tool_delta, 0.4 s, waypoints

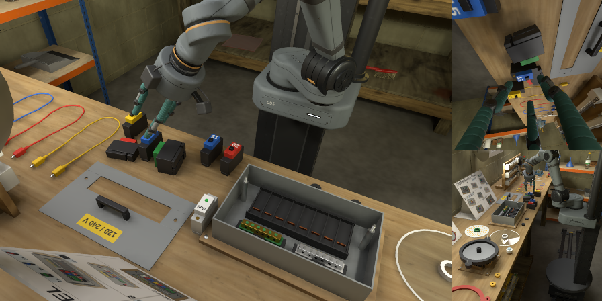R -170 452 614, -48 85 20, 6 26 -96, 63. Camera 1401, 2 66 75, 100 -3 0

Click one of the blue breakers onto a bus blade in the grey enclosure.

R499500540500500500500
